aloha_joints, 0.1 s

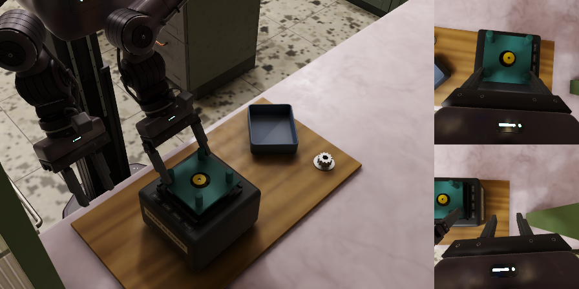R joints 101 69 -92 122 -79 -17 134, 506 -285 241, 48 -4 -88, 9 -99 10, 43. L joints 105 -6 -109 87 -73 -15 5, 523 -94 179, 52 2 -86, 3 -100 0, 96. Torso joints 867. Base. Camera 1005 -466 904, -49 46 -74, 68 73 1
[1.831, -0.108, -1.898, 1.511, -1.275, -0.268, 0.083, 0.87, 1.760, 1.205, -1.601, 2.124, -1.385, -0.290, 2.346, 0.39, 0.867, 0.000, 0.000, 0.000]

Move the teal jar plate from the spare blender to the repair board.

[1.899, -0.115, -1.916, 1.526, -1.255, -0.205, 0.103, 0.78, 1.758, 1.206, -1.603, 2.119, -1.382, -0.290, 2.340, 0.39, 0.867, 0.000, 0.000, 0.000]
